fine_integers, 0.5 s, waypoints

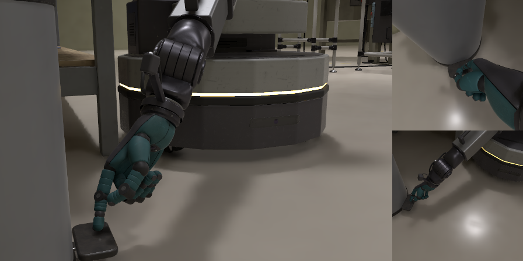R 654 -425 84, 77 1 -64, -41 -76 -50, 0, tips 33 78 94, 19 116 113, 5 29 74, -8 26 69, -19 29 64. Camera 1162 -552 304, -91 36 -22, 37 93 -1
65375,-42514,8401,-24511,8910,-11392,0,3276,7784,9448,1873,11562,11285,538,2880,7420,-806,2619,6872,-1894,2859,6420

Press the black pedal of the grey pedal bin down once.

62954,-39263,15279,-24503,8890,-11400,0,3275,7781,9442,2870,10988,11555,534,2878,7406,-790,2618,6902,-1826,2896,6456
